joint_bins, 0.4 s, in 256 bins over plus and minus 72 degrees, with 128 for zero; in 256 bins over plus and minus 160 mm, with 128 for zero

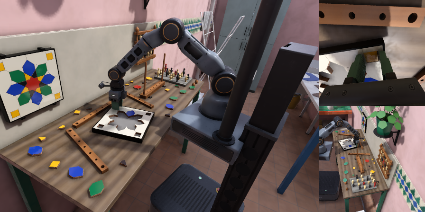R joints -29 48 90 0 41 1, 503 248 37, 0 0 -100, 47 -88 0, 33. Torso joints 510. Base. Camera -200 799 561, 52 -69 -50, -76 -64 10

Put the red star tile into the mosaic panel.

132 128 122 128 135 124 190 128 128 128 128
